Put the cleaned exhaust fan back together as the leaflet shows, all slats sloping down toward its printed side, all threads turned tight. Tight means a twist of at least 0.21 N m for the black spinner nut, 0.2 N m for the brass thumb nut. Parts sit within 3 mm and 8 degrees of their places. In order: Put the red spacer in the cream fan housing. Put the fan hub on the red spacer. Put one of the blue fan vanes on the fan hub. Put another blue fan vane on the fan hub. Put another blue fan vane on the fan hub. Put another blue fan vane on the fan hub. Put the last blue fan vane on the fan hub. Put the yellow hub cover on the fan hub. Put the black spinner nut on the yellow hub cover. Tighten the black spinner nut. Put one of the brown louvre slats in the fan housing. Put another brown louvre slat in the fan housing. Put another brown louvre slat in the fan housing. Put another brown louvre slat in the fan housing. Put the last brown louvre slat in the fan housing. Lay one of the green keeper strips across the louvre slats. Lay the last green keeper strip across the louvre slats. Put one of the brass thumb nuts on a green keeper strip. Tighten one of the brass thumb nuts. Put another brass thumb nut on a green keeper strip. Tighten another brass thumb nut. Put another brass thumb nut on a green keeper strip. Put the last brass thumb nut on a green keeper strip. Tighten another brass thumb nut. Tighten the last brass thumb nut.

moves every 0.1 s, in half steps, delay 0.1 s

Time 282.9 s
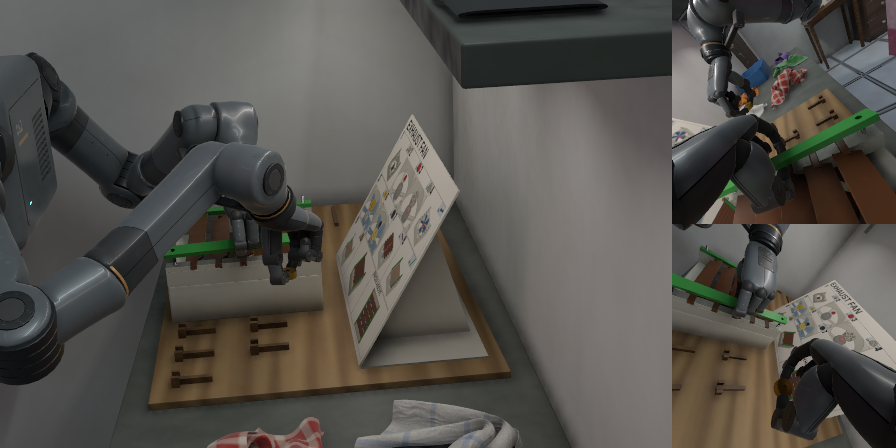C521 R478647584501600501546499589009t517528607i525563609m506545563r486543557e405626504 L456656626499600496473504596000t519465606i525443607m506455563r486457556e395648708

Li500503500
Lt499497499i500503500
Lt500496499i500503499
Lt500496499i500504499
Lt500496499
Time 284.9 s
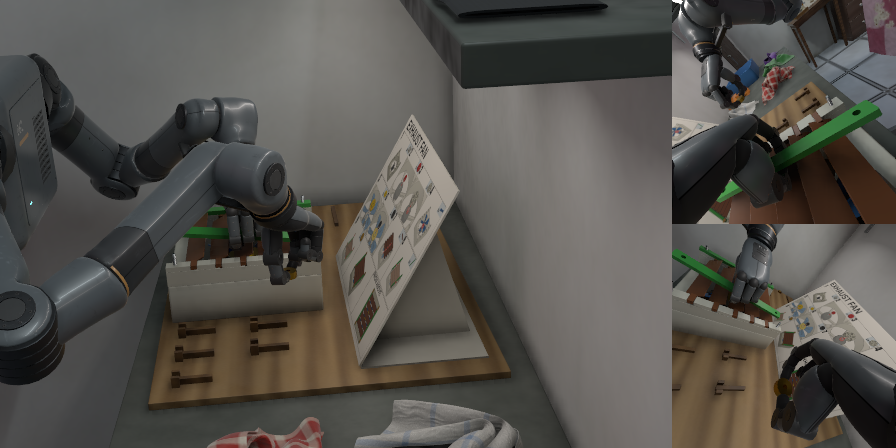C521 R478647584501600501546499589009t517528607i525563609m506545563r486543557e405626504 L453657639500600499481501598000t517459606i524449608m506455564r487459558e388646715

Lr500499499
Lr500499499
Lr500499499
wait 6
L499500501i500505497
Lt501499499i500501499m500500502r500501503
Lt501505501i501494501m500501507r500501505
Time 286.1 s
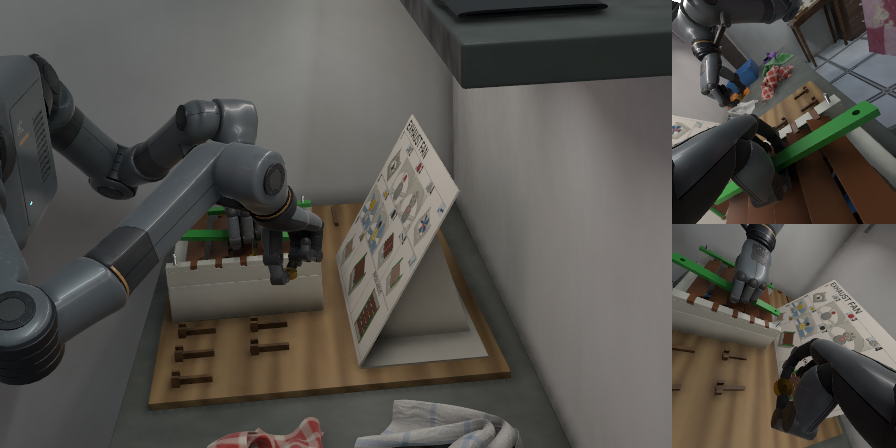C521 R478647584501600501546499589009t517528607i525563609m506545563r486543557e405626504 L453658639500600499481501598000t517459606i524449608m506455563r486457556e388646715

L500498500t501509501i501491501r500503508
Lt500508501i501492501m500501509r500502507
Lt500506500i501494500m500500508r500501505
Lm500501507
Lt500501500m500499506
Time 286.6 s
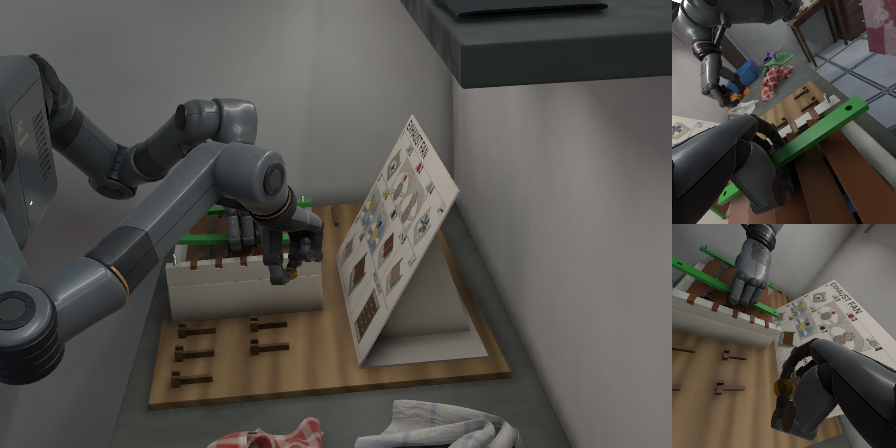C521 R478647584501600501546499589009t517528607i525563609m506545563r486543557e405626504 L453658639500600499481501598004t517467608i525438610m506456572r487460565e388645715

Ri499491495 Lt500502500i500500498
hold
Lt500503500i500500497
hold
Lt500504500i500500497m500499502
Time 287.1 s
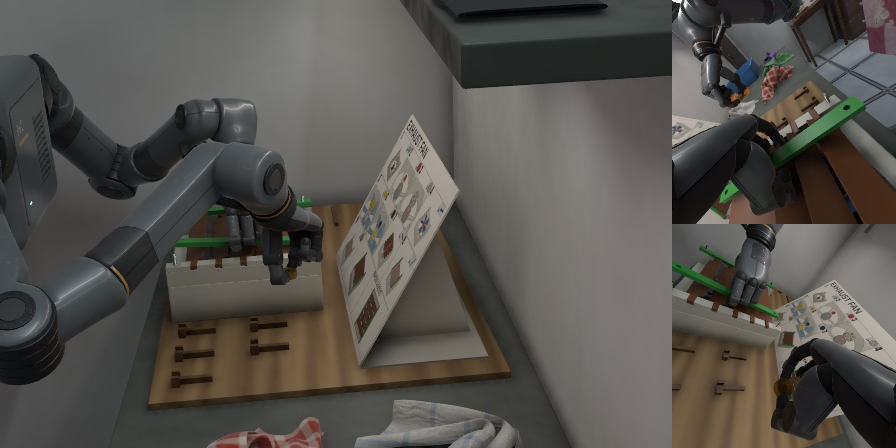C521 R478647584501600501546499589009t517528607i525563609m506545563r486543557e405626504 L453658639501600499481501598009t517470607i526433610m506456576r487460566e388645715

L500498500i500499500m500500498
Lt500505500i500496501
hold
Lm500501499
hold
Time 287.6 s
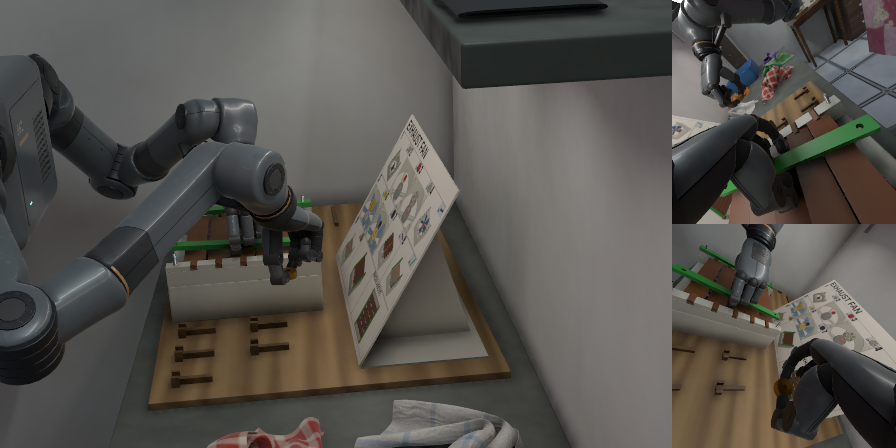C521 R478647584501600501546499589009t517528607i525563609m506545563r486543557e405626504 L453658639500600499481501598016t517476607i526431609m506456576r487460566e388645715

Lt500503500i500497500m500500499
hold
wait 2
L500498500
hold
hold
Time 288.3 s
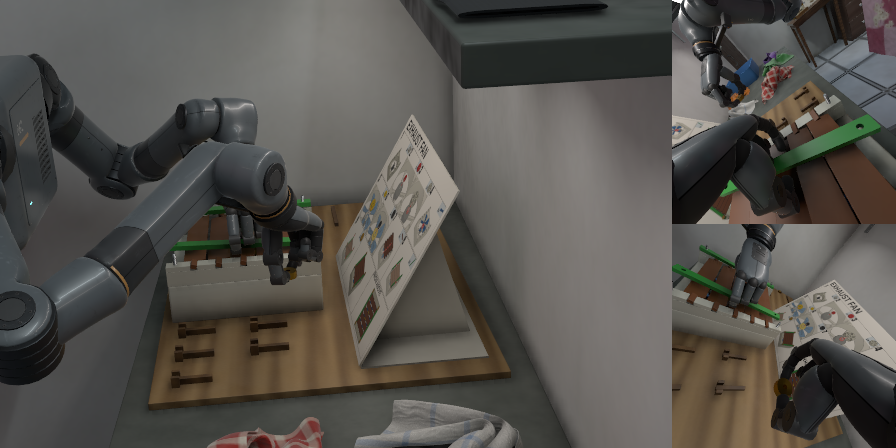C521 R478647584501600501546499589009t517528607i525563609m506545563r486543557e405626504 L453658639500600499481501598021t517479607i526428609m506456575r487460566e388645715

hold
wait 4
L503498500497506500500
L507498499494512500500t500498500i500502500
L507498499496510501500
L506498500496506501500
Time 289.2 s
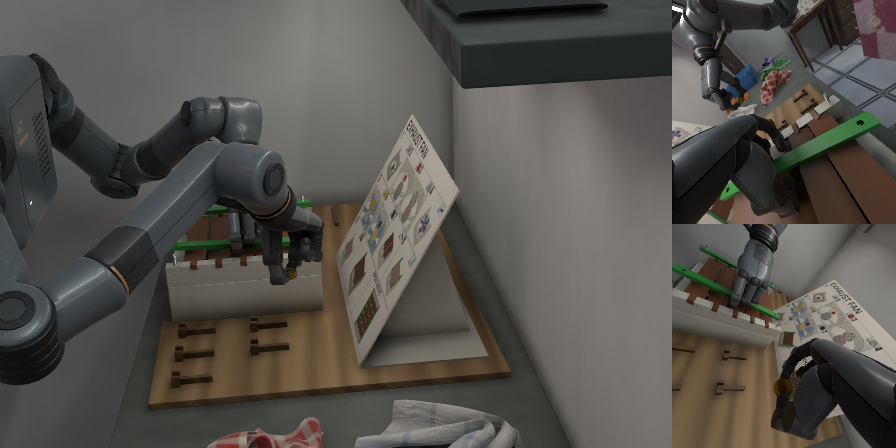C521 R478647584501600501546499589009t517528607i525563609m506545563r486543557e405626504 L454657639500600497486503599020t517479607i526429609m506456575r487460566e389645715

Lt500498500i500502500
Lt500500501i500500501
Lt500501500
Lt500496500i500505500
hold
Li500506500
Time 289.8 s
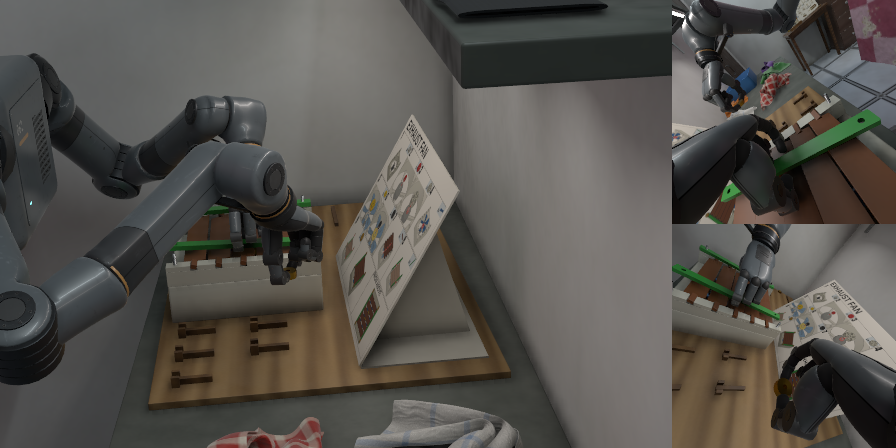C521 R478647584501600501546499589009t517528607i525563609m506545563r486543557e405626504 L455657639500600496488504599017t517477608i526431609m506456575r487460566e389645715

Lt500497500i500505500
Li500505500
Lt500498500i500505500
Lt500502500i500501500
Lt500499499i500502498m500500499
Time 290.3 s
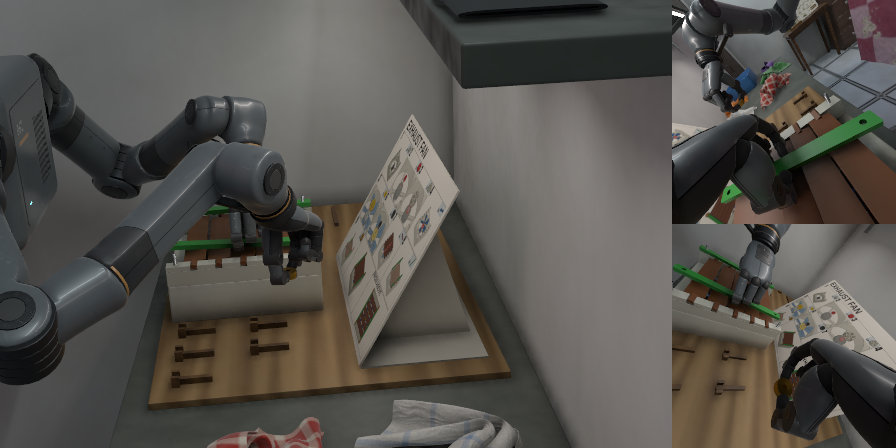C521 R478647584501600501546499589009t517528607i525563609m506545563r486543557e405626504 L455657639500600496488504599008t517472608i525439609m506456575r487460566e389645715

Lt501495498i500505497m500500497r500500497
Lt501493497i500506496
Lm500500497r500500497
Lt501493498i500507497m500500497r500500497
Lm500500497r500500497
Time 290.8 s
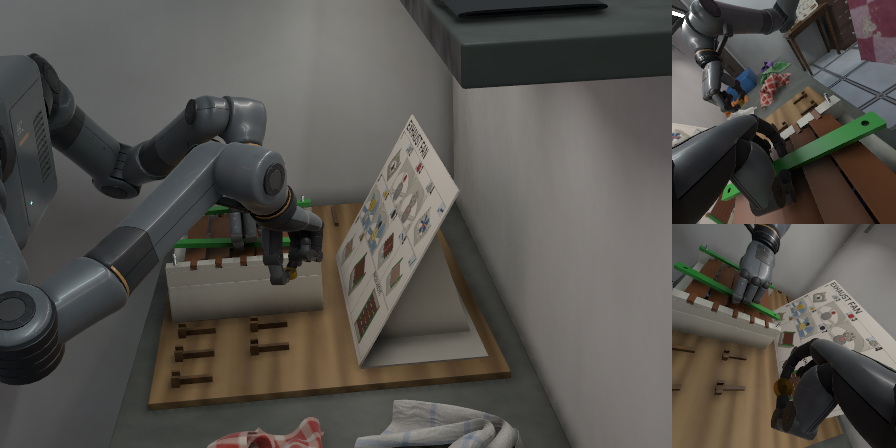C521 R478647584501600501546499589009t517528607i525563609m506545563r486543557e405626504 L455657639500600496488504599006t517471607i525440608m506456572r487460563e389645715

Lm500500497r500500497
Lm500500497r500500497
hold
Lm500500497r500499498
hold
